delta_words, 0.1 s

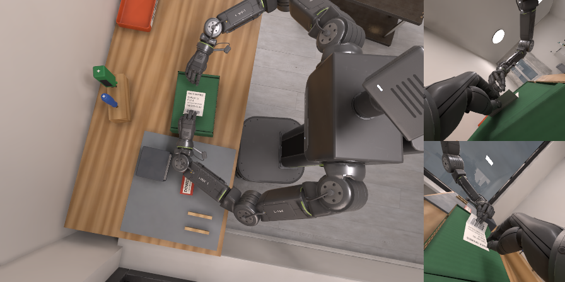R -43 929 355, -22 84 -50, -35 -54 -76, 0, tips 12 35 104, 18 43 106, 3 41 105, -11 42 102, -23 44 92. L -56 948 231, 10 58 81, -6 82 -57, 0, tips 12 -34 104, 20 -41 105, 5 -41 105, -9 -36 47, -18 -35 43. Base. Camera 1865, 2 99 13, 100 -2 0

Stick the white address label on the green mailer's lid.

R left 1 down 7 near 16 open 1t501504499i500497499m500499500r500499500l500500500 L right 0 open 1t506464476i493522487m498519486r500501500l500500500 B500500500
